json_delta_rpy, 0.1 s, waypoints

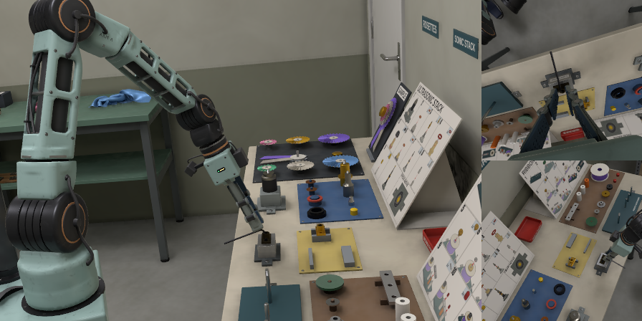R 453 179 84, 35 -13 -93, 34 94 0, 20. Base. Camera 131 -1048 646, 23 92 -31, 96 -27 -10

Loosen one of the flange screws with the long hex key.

{"arm": {"position": {"x": 5.2, "y": -3.6, "z": -16.0}, "rotation": {"roll": -0.1, "pitch": -0.2, "yaw": -1.2}, "grip": 0.09}, "base": {"forward": -0.2, "left": 0.4, "turn_left": 0.0}}
